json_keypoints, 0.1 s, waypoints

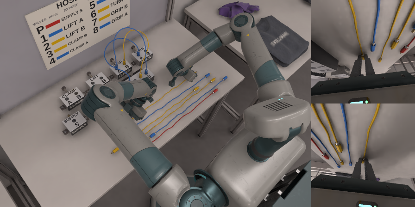R 553 -367 858, 0 -67 -74, 100 0 0, 13. L 550 157 858, -1 67 -74, -100 -1 0, 13. Base. Camera 91 460 2038, 33 -39 -86, -66 -74 9
{"right": {"points": [552.5, -286.9, 947.0, 536.4, -367.5, 858.1, 569.1, -367.3, 858.0]}, "left": {"points": [550.7, 76.2, 946.9, 533.7, 156.6, 857.9, 566.4, 156.8, 857.8]}, "base": [0.0, 0.0, 0.000]}

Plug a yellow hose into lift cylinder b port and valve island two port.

{"right": {"points": [551.0, -273.2, 997.2, 542.0, -353.4, 907.9, 562.0, -353.3, 907.9]}, "left": {"points": [551.2, 62.6, 987.3, 540.9, 142.5, 897.8, 560.9, 142.6, 897.8]}, "base": [0.8, -0.5, -0.001]}
